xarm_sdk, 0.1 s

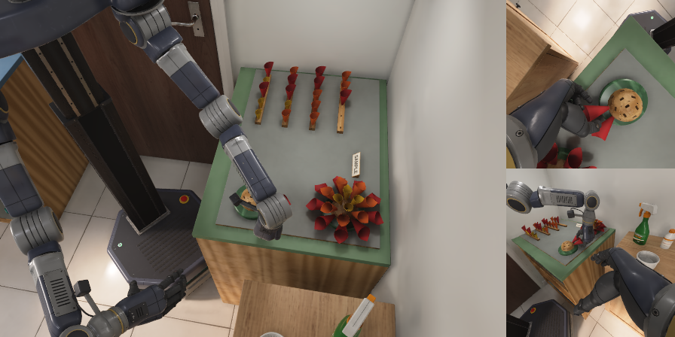R 501 -123 174, -55 42 -72, 52 85 10, 96, tips 15 -12 123, 21 106 124, 4 106 125, -13 107 122, -28 104 102. L 505 232 62, -47 63 -62, -20 61 76, 26, tips 15 -19 124, 15 -75 125, 6 -44 74, -10 -41 64, -22 -39 59. Base. Camera 899 -103 1066, -45 34 -83, 65 76 -5
right.set_servo_cartesian([500.7, -123.4, 173.9, 172.3, -43.6, 153.8])
right.set_gripper_position(850)
right.move_thumb(14.9, -12.0, 123.1)
right.move_index(21.1, 105.6, 124.2)
right.move_middle(4.0, 106.3, 125.3)
right.move_ring(-12.5, 106.7, 121.6)
right.move_little(-28.1, 104.3, 102.2)
left.set_servo_cartesian([504.8, 232.0, 62.2, 129.3, -9.3, -151.0])
left.set_gripper_position(228)
left.move_thumb(14.9, -18.6, 124.3)
left.move_index(15.2, -75.0, 125.2)
left.move_middle(6.0, -43.7, 73.9)
left.move_ring(-10.0, -41.0, 63.8)
left.move_little(-21.6, -39.3, 58.6)
base.move(0.0, 0.0, 0.0)

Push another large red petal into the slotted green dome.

right.set_servo_cartesian([500.7, -123.5, 173.9, 172.3, -43.6, 153.8])
left.set_servo_cartesian([509.2, 220.5, 77.4, 129.2, -9.4, -151.0])
left.set_gripper_position(227)
left.move_thumb(14.9, -18.3, 124.3)
left.move_index(15.1, -74.9, 125.2)
left.move_middle(6.0, -43.8, 74.2)
left.move_ring(-10.0, -41.0, 64.8)
left.move_little(-21.4, -39.3, 58.4)
base.move(-0.3, 0.1, 0.0)
